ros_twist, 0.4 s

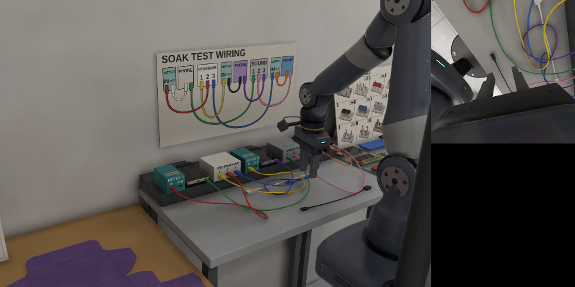R 365 -5 111, 0 -1 -100, 98 -21 0, 40. Base. Camera -379 798 591, 78 -51 -35, -54 -84 1

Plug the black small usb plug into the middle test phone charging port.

twist: {linear: {x: -0.046, y: 0.064, z: -0.077}, angular: {x: 0.01, y: -0.02, z: 0.34}}
gripper: {position: 0.040}
cmd_vel: {linear: {x: 0.000, y: 0.000}, angular: {z: 0.000}}
